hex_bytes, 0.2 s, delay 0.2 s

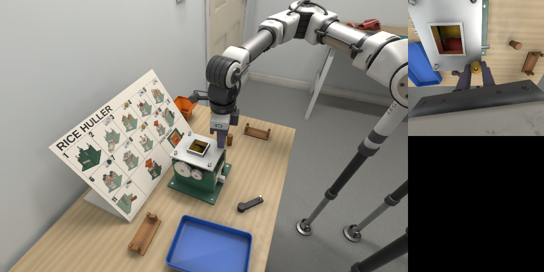R 43 457 452, 2 100 -1, 22 1 97, 23. Base. Camera 614, -2 69 72, 100 2 0

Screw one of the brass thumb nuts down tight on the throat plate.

800800800805801D74FF9800800800
